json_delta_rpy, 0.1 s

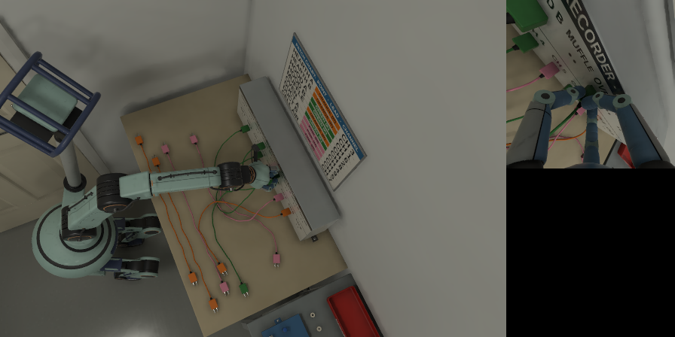R 697 125 163, 65 26 -71, 65 -67 35, 14, tips 0 -18 145, -5 -3 132, -16 13 145. Base. Camera 496 -347 1478, 9 35 -93, 100 -4 8

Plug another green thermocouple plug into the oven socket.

{"arm": {"position": {"x": -1.7, "y": -1.1, "z": 1.0}, "rotation": {"roll": -0.2, "pitch": -0.1, "yaw": 0.4}, "grip": 0.00, "thumb": {"thumb_x": 0.0, "thumb_y": -7.0, "thumb_z": 3.0}, "index": {"index_x": 2.2, "index_y": 1.2, "index_z": 0.4}, "middle": {"middle_x": -9.8, "middle_y": 6.3, "middle_z": 4.1}}}
